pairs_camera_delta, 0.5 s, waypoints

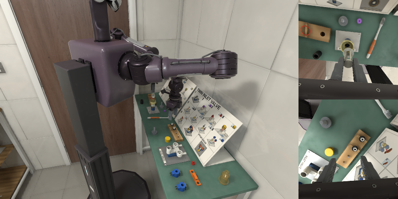R 150 103 954, 0 87 49, 61 -39 69, 54. L 28 -73 1177, 0 87 49, 24 48 -85, 19. Base. Camera 701, 0 -87 -49

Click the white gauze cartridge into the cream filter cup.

R: position x=+63 y=+74 z=-134 rotation rx=+0.0 ry=-29.9 rz=-17.2 | L: position x=-1 y=+0 z=-1 rotation rx=+0.0 ry=+0.1 rz=-0.2 grip=-18 | base forward=+0 left=+0 turn_left=+0.0
